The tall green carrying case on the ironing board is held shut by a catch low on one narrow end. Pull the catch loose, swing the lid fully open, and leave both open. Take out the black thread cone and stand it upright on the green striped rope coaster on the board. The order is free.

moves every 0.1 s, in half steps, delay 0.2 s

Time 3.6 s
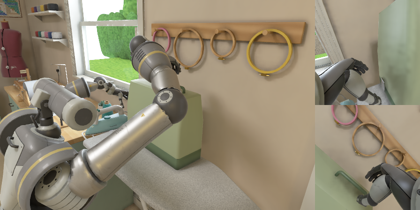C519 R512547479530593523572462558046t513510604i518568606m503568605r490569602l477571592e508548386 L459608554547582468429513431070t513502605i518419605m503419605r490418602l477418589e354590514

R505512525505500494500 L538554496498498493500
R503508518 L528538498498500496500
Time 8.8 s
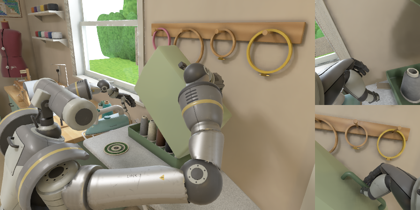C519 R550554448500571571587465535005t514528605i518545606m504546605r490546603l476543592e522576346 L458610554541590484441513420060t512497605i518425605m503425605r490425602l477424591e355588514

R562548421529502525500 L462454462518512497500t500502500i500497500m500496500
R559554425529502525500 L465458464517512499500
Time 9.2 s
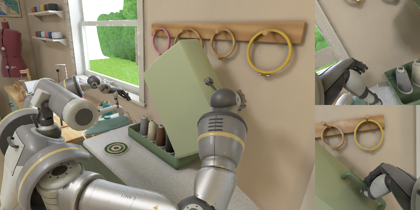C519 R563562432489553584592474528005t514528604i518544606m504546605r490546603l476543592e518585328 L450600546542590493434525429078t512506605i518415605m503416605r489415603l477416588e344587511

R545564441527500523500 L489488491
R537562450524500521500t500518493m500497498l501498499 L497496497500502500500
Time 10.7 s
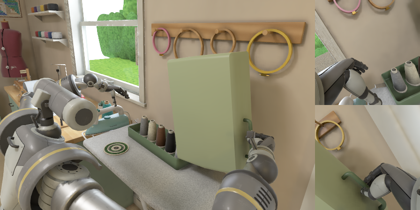C519 R578584412480519596597491522006t513527604i518545606m504546605r489547603l477543592e509595311 L451597539542591496431529434077t513505605i518415606m503416605r489415603l476416588e342587510

R501502496i500501500m500501500r500501500 L586514437499500507500e581480522
R506498484t500496500i500504500m500504500r500504500l501502500 L587516435499500507500e589482519
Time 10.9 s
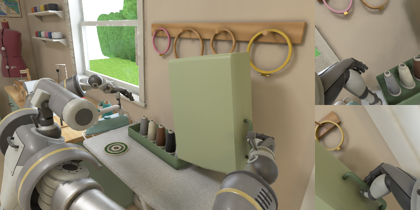C519 R579584412480518596597491522008t512526604i518546606m504547605r489548603l475543592e509595311 L459598533539592495430527434077t513505605i518415606m503416605r489415603l476416588e349585512

R512492465497500497500t500494500i500510499m500508500r500508499l502507500 L587514435500502506500e593484514
R514488446491500492500t500491500i500516498m500511500r501508499l501515500 L586514434499502507500e596484508
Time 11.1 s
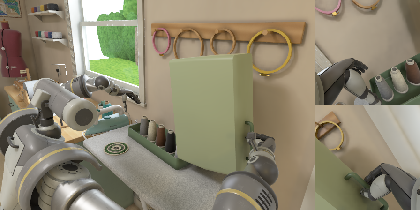C519 R579584411479518596597491522008t512526604i518547606m504548605r489548603l475545592e509595311 L468599526537593495429524434077t513505605i518415606m503416605r489415603l476416588e358583515

R514486438485500490500t500490500i499514499m500512500r501509499l501518500 L586516434499502507500e599484501
R507484437482500487500t500489500i499511500m500511500r500511500l500514500 L586514434499502507500e602486495
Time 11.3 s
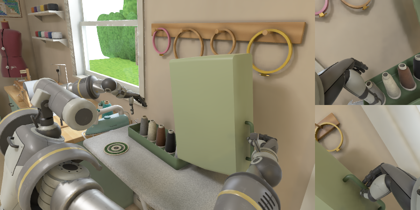C519 R580584408480519596597490522015t512523604i518550606m504551605r489552603l476547592e508595310 L478601519534594495428523435077t513505605i518415606m503416605r489415603l477416588e368581516

R500484439480500483500i500507501m500509500r500511500l500511499 L586514434499502507500e601488489
R496488452482500484500t500496500i500504500 L586516437500502506500e602490482
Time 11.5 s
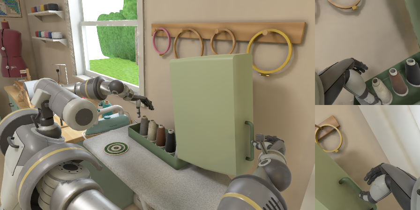C519 R581582401480524595597488523030t512517604i518561605m504559605r490557602l476559592e507594308 L487603512531595494427520435077t513505605i518415606m503416605r489415603l476416588e379579517

R496490465485500490500t501500500 L582514438500500506500e597490476
R497494482491500495500t500501500 L571512445499500504500e584492472
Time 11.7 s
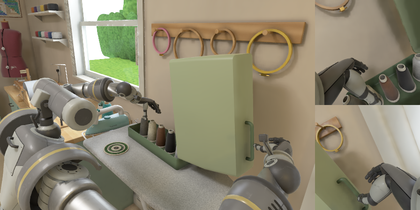C519 R581581395482533593596484524042t512511604i518566605m504565605r490565602l476566592e504592306 L496604504529596493426518435077t513505605i518415606m503416605r489415603l476416588e390578515

L560508454499502504500
L547508467
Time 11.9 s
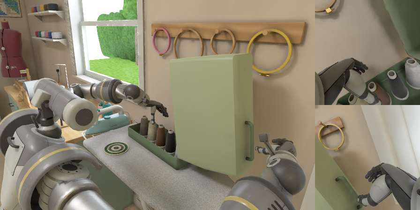C519 R581580391484539591595481525045t512510604i518568605m504568605r490568602l476569591e503591304 L505606498526596493425516436077t513505605i518415606m503416605r489415603l477416588e401577513

L534506476500500503500
R500500500 L517502486
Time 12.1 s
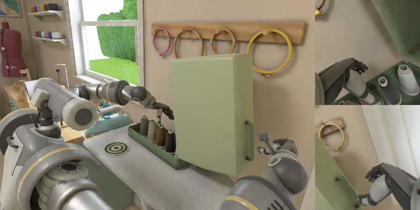C519 R581580390484540590595481525044t512511604i518568605m504568605r490568602l476570591e503591304 L512607492525597493425514436077t513505605i518415606m503416605r489415603l477416588e409576510

hold
hold
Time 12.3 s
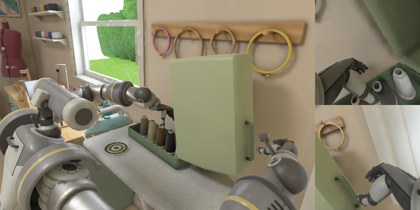C519 R581580390484540590595481525044t512511604i518568605m504568605r490568602l476570591e503591304 L516608490523597493424513436077t513505605i518415606m503416605r489415603l476416588e413576508

hold
L500518500t500499500i500501500m500501500r500501500l500501501
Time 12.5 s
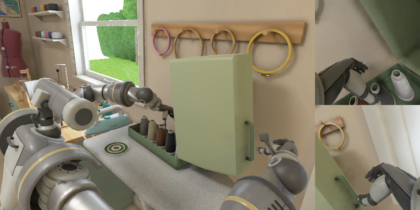C519 R581580390484540590595481525044t512511604i518568605m504568605r490568602l476570591e503591304 L517608489523597493424513436077t513505605i518415606m503416605r489415603l477416588e414576507

L500538500t500495500i500504500m500505500r500504500l500504502
L500552500t500492500i500508500m500508500r500507500l500507503
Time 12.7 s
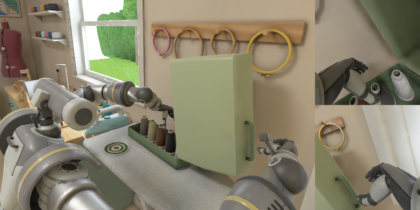C519 R581580390484540590595481525044t512511604i518568605m504568605r490568602l476570591e503591304 L516608489523597493424513436077t513505605i518415606m503416605r489415603l477416588e414576507

L500554500t500490500i500509500m500510500r500510500l500509503
L501548498t500495500i500509500m500505500r500509500l500503501
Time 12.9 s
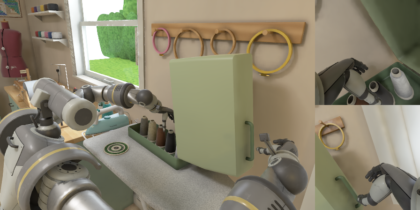C519 R581580390484540590595481525044t512511604i518568605m504568605r490568602l476570591e503591304 L516612489523597493424514436073t513504605i518417606m503418605r490417603l477417589e414578507

L501536498t500497500i500503500m500505500r500504500l500503501
L500522500i500498500m500500499r500503500l500502500
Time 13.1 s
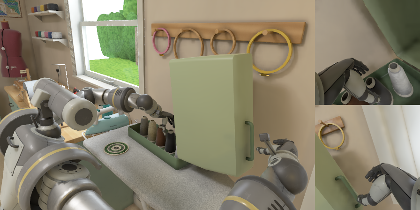C519 R581580390484540590595481525044t512511604i518568605m504568605r490568602l476570591e503591304 L516618489523597493424513436061t513497605i518424606m503424605r490423603l477423591e414581508

L500512500t500496500i500500499m500502500
Lt500501500i500500499r500501500l500501500
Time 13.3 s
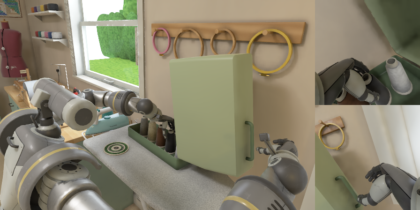C519 R581580390484540590595481525044t512511604i518568605m504568605r490568602l476570591e503591304 L517622489524597493424514436056t513495605i518428606m503426605r490427603l477424591e415583508

L500502500t500498500i500503500
Lt500494500i500503501m500502500
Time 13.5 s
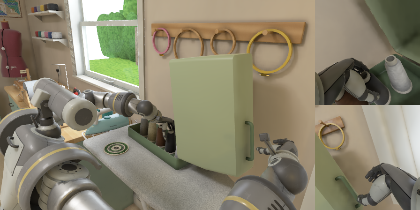C519 R581580390484540590595481525044t512511604i518568605m504568605r490568602l476570591e503591304 L517623489524597493424514436054t513493605i518427605m503427605r490428603l477427591e415584508

Lt500501500i500502501m500501500
Lt500499500i500502500m500502500r500502500l500502500
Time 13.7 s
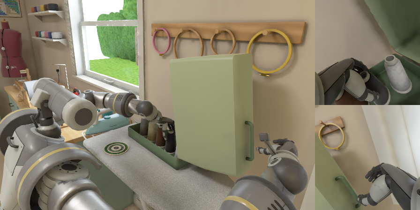C519 R581580390484540590595481525044t512511604i518568605m504568605r490568602l476570591e503591304 L517623489524597493424514436054t513494605i518427605m503428605r490428603l477427592e415584508

Lt500497500i500505500m500505500r500505500l500505500
Lt500492500i500508500m500508500r500508500l500508500
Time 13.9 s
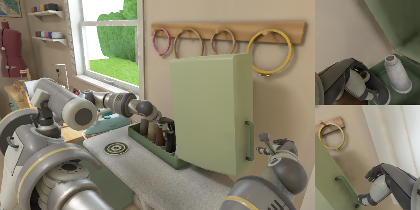C519 R581580390484540590595481525044t512511604i518568605m504568605r490568602l476570591e503591304 L517623489524597493424514436050t513492605i518429606m503429605r490428603l477427592e415584508

Lt500490500i500510500m500510500r500510500l500510500
Lt500501500i500506500m500502500r500505500l500505500
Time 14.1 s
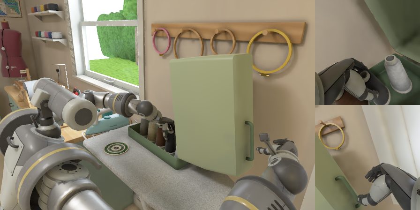C519 R581580390484540590595481525044t512511604i518568605m504568605r490568602l476570591e503591304 L517623489524597493424514436045t513490605i518432606m504432605r490432603l477431592e415584508

Lt500495499i500503499m500501499r500504500l500504500
Lt501486497i500506498m500502498
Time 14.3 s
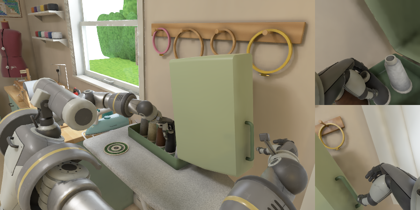C519 R581580390484540590595481525044t512511604i518568605m504568605r490568602l476570591e503591304 L517623489524597493424514436040t513489605i518436606m503435606r490438603l477437592e415584508

Lt501479496i500508498m500504499l500501500
L500496500t501482496i499509498
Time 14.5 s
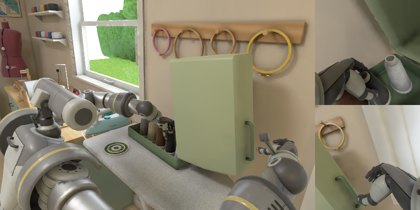C519 R581580390484540590595481525044t512511604i518568605m504568605r490568602l476570591e503591304 L517623489524597493424514436041t513489605i518436606m503435605r490439603l477438592e415584508

L500478500t501482497i499512498m500507499r500502500l500502500
L500456500m500508498
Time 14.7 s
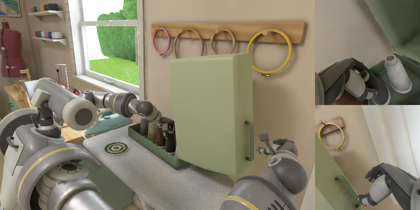C519 R581580390484540590595481525044t512511604i518568605m504568605r490568602l476570591e503591304 L517623489523597493424513436039t513486604i518435605m503434605r490440603l477439592e415584508

L498430499
L493412496500502500500
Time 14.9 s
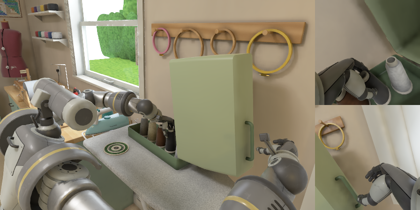C519 R581580390484540590595481525044t512511604i518568605m504568605r490568602l476570591e503591304 L517619489523597493424513436039t513487604i518436605m503435605r490441603l477440592e415582508

L469418487500506500500
L442436479500510500500
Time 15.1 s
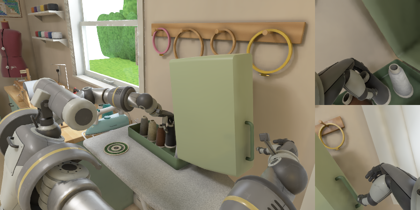C519 R581580390484540590595481525044t512511604i518568605m504568605r490568602l476570591e503591304 L516612489524597493424514436039t513487605i518436605m503435605r490442603l477441592e414580508

L415466480500516500500e425482526
L400490485500520500500e407496531
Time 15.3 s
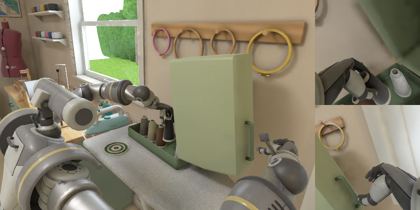C519 R581580390484540590595481525044t512511604i518568605m504568605r490568602l476570591e503591304 L512604487523597492423514438039t513487605i518436605m503435605r490442603l477441592e412575508

L395506500500522500500
L395512512499524502500
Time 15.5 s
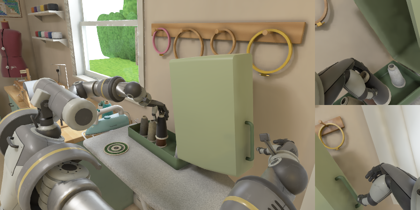C519 R581580390484540590595481525044t512511604i518568605m504568605r490568602l476570591e503591304 L502601485523597491419514443039t513487605i518436605m503435605r490442603l477441592e405573511

L394516522499526502500
L394518528499526502500
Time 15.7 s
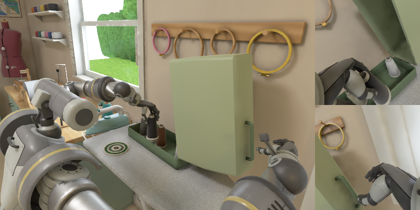C519 R581580390484540590595481525044t512511604i518568605m504568605r490568602l476570591e503591304 L491602485522597489414514450039t513487605i518436605m503435605r490442603l477441592e394575514

L397518531500526500500
L400518530500524500500
